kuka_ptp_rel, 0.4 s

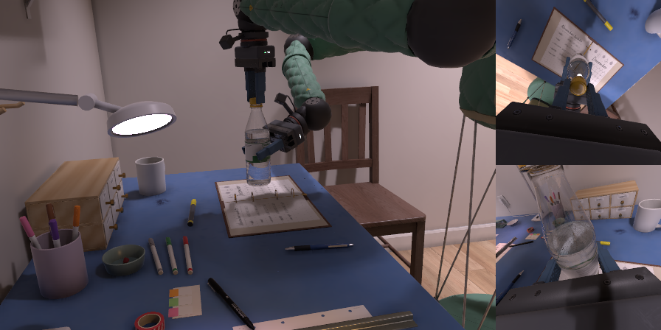R joints 81 39 -108 118 -6 -58 99, 790 -16 142, 87 36 -34, 38 -93 0, 58. L joints 85 25 -80 97 86 -98 -87, 780 -20 276, 0 0 -100, 37 -93 0, 30. Torso joints 653. Camera 950 974 409, -14 -95 -29, -99 16 -4

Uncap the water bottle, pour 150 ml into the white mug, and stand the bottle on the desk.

R: PTP_REL {A1 -0.15, A2 -0.03, A3 -0.03, A4 -0.10, A5 -0.18, A6 0.03, A7 0.08}
R: GRIP(48.3)
L: PTP_REL {A1 -1.31, A2 -0.14, A3 1.56, A4 0.03, A5 -1.08, A6 -1.03, A7 45.32}
L: GRIP(0.2)
SET_torso({t1 1.8})
